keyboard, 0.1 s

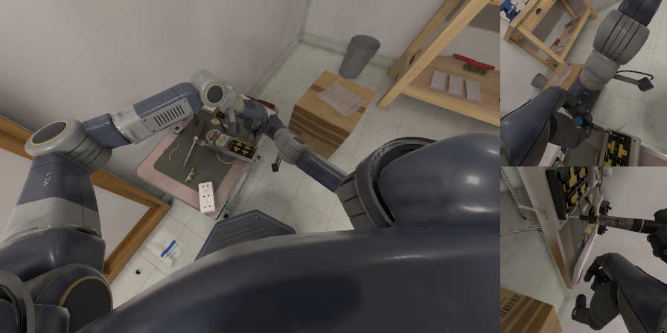R 114 560 456, 43 59 69, -85 0 53, 13, tips 18 27 106, 18 67 108, 7 44 74, -10 40 66, -21 39 59. L 19 475 370, 2 100 5, -95 4 -32, 4, tips 12 -36 124, 24 -53 124, 6 -59 125, -10 -43 56, -22 -42 51. Camera 1082, 0 90 44, 100 0 0

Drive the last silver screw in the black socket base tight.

L> q8 x4 thumb 1 0 1 index 1 -1 0
